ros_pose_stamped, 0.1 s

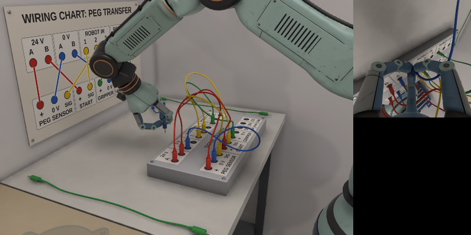R 479 -195 86, -40 -46 -80, -63 -49 60, 8, tips 0 -10 131, 12 6 131, -12 5 131. Base. Camera 139 612 436, 33 -87 -36, -94 -35 -1
pose: {position: {x: 0.4794, y: -0.1948, z: 0.0855}, orientation: {x: 0.860, y: -0.399, z: -0.088, w: 0.307}}
gripper: {position: 0.0084}
thumb: {thumb_x: 0.0000, thumb_y: -0.0105, thumb_z: 0.1308}
index: {index_x: 0.0115, index_y: 0.0056, index_z: 0.1311}
middle: {middle_x: -0.0121, middle_y: 0.0053, middle_z: 0.1314}
base: {forward: 0.0000, left: 0.0000, turn_left: 0.000}

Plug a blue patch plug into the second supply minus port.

pose: {position: {x: 0.4474, y: -0.1935, z: 0.0841}, orientation: {x: 0.859, y: -0.398, z: -0.090, w: 0.308}}
gripper: {position: 0.0000}
thumb: {thumb_x: 0.0000, thumb_y: -0.0102, thumb_z: 0.1310}
index: {index_x: 0.0026, index_y: 0.0045, index_z: 0.1260}
middle: {middle_x: -0.0023, middle_y: 0.0031, middle_z: 0.1245}
